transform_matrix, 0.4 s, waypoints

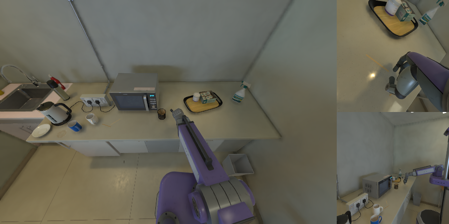R 574 97 32, -12 15 -98, 59 -79 -19, 3, tips 18 32 104, 18 64 104, 6 36 87, -9 31 79, -18 33 71. Base. Camera 31 177 879, 62 5 -78, 8 -100 0
matrix: 0.800 0.589 -0.117 0.574 0.600 -0.786 0.146 0.097 -0.006 -0.187 -0.982 0.032; gripper: 0.003; thumb: 0.018 0.032 0.104; index: 0.018 0.064 0.104; middle: 0.006 0.036 0.087; ring: -0.009 0.031 0.079; little: -0.018 0.033 0.071
base: 0.000 0.000 0.000

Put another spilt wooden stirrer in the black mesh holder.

matrix: 0.805 0.583 -0.108 0.595 0.593 -0.790 0.155 0.096 0.005 -0.189 -0.982 -0.005; thumb: 0.018 0.031 0.104; index: 0.019 0.063 0.105; ring: -0.009 0.031 0.078
